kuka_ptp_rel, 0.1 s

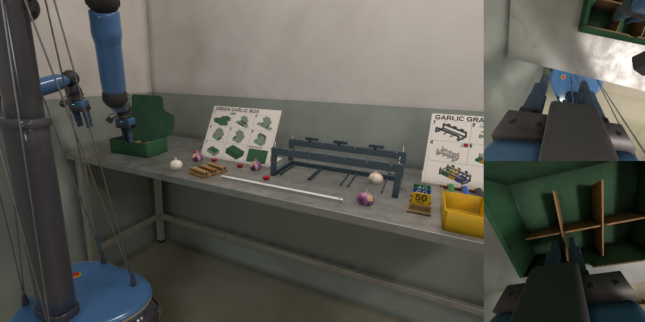R joints -41 14 77 -4 -86 41, 435 74 66, 11 0 -99, 0 -100 0, 18. L joints -10 -33 138 -2 -93 10, 274 190 167, 21 0 -98, 0 -100 0, 55. Torso joints 821. Base. Camera -815 -1167 435, 87 41 -27, 43 -90 1

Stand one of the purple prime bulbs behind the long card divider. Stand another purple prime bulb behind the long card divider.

R: PTP_REL {A1 0.13, A2 -0.34, A3 3.70, A4 0.01, A5 -3.35, A6 -0.37}
